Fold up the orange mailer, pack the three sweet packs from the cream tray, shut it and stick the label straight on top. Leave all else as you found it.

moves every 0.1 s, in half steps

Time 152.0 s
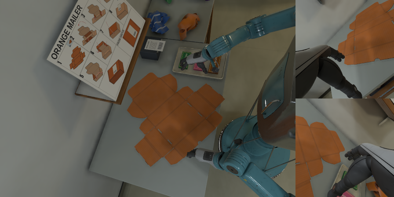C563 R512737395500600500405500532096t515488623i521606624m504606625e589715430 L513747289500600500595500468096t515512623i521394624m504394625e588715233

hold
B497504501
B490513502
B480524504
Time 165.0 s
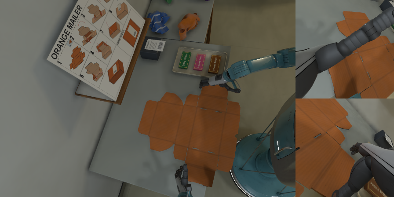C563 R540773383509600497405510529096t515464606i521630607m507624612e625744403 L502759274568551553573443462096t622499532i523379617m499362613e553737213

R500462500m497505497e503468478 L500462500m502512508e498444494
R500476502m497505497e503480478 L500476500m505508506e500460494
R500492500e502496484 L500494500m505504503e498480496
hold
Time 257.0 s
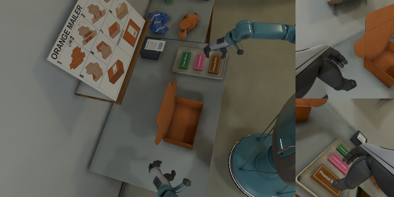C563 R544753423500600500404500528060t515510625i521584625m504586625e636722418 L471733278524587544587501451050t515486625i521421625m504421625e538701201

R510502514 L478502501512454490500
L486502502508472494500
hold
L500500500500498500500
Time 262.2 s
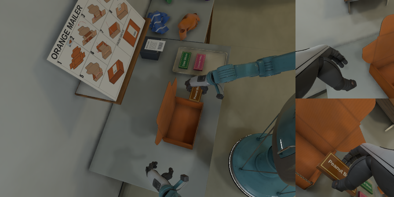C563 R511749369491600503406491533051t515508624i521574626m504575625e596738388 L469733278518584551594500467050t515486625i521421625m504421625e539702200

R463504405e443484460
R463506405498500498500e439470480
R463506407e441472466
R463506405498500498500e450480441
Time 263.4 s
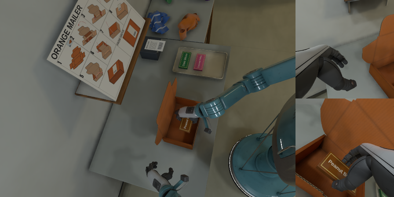C563 R497757337495600501406495533051t515508624i521574626m504575625e579732369 L469733278518584551594500467050t515486625i521421625m504421625e539702200

R484568506498498494500
R486562506498500496500
R490552504498500496500
R496542502
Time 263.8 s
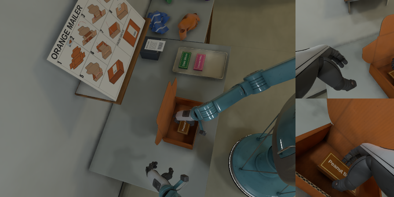C563 R494770338500600500405500533051t515508624i521574626m504575625e579732368 L469733278518584551594500467050t515486625i521421625m504421625e539702200

R498532500
R500518500
hold
hold
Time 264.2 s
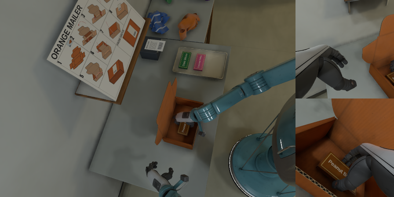C563 R494775338500600500405500532051t515508624i521574626m504575625e580733367 L469733278518584551594500467050t515486625i521421625m504421625e539702200

hold
R500500500t500506500i500497500m500498500
Rt501500500i500499500m500499500
Rt500499500i500501500m500501500
Rt500498500i500501500m500502500
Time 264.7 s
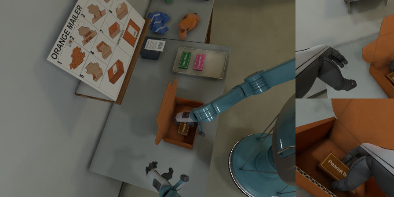C563 R494775338500600500405500533054t516506624i521576626m504576626e580733367 L469733278518584551594500467050t515486625i521421625m504421625e539702200

Rt500498500i500502500m500503500
Rt500498500i500503500m500503500
Rt500496500i500510500m500509500
Rt500498500
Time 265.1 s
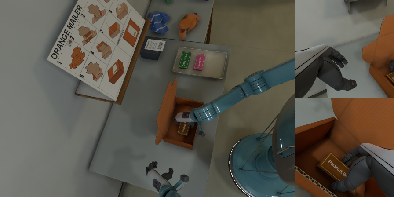C563 R494775338500600500405500533064t516503624i521582626m504582626e580733367 L469733278518584551594500467050t515486625i521421625m504421625e539702200

Rt499501500
Rt499503500
Rt500504500
Rm500501500
hold
Rt500501500
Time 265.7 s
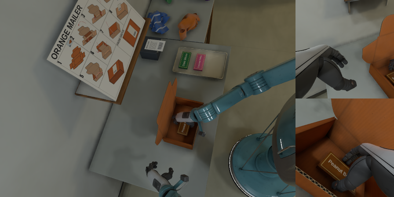C563 R494775338500600500405500533065t515507624i521586626m504586626e580733367 L469733278518584551594500467050t515486625i521421625m504421625e539702200

hold
R502484500t500499500i500501500m500501500
R504452498500500502500e494492512
R510424496502500504500
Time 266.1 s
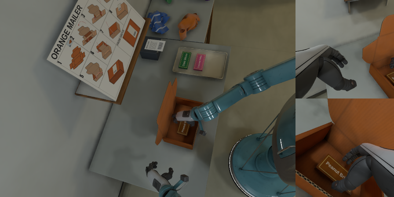C563 R494768337499600500405499533066t515506624i521587626m504587626e580733368 L469733278518584552594500467050t515486625i521421625m504421625e539702200

R516412494504500508500
R524414507504500512500
R531420529504500512500
R536442557504500508500
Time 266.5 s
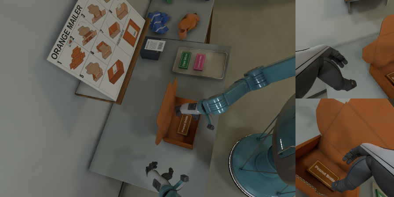C563 R500750341490599502406490532066t515506624i521587626m504587626e581732373 L469733278518584552594500467050t515486625i521421625m504421625e539702200

R538468581e528504569
R537488597e536498585
R537494603e544496585
R535496603e552494575
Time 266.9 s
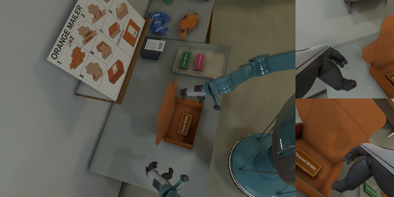C563 R506747359490599503406489532066t515506624i521587626m504587626e588733389 L469733278518584552594500467050t515486625i521421625m504421625e539702200

R533498603500500498500e554492570
R529504603500500496500e554488566
R525510605498498496500
R521512605498496496500
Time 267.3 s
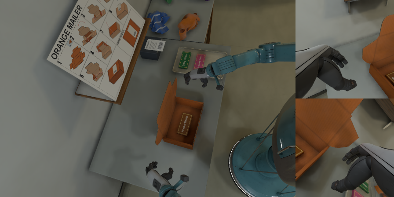C563 R513748384492600502405492531066t515506624i521587626m504587626e600730404 L469733278518584552594500467050t515486625i521421625m504421625e539702200

R521514607498496494500
R521516607498498494500
R519516607500498496500
R519516605500498496500
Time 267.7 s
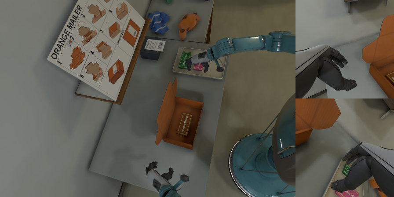C563 R518752407495600501404495529066t515506624i521587626m504587626e611725414 L469733278518584552594500467050t515486625i521421625m504421625e539702200

R521516605498498494500
R521514607498496494500
R519514607498496496500
R516512582500498496500
